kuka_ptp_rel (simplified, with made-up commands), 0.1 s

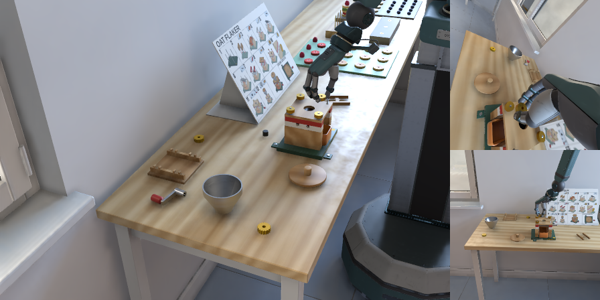R joints 43 32 130 -18 0, 417 -309 178, 0 0 -100, 73 -68 0, 16, tips 15 30 124, 22 62 126, 4 60 125. Torso joints 756. Base. Camera 1684 42 849, -74 -39 -54, -44 90 -5

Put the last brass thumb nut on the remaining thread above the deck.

PTP_REL {A1 0.08, A2 -0.12, A3 0.17, A4 -0.09, A5 -0.04}
GRIP(1.3)
SET_base({forward -15.6, left 0.0, turn_left -0.05})
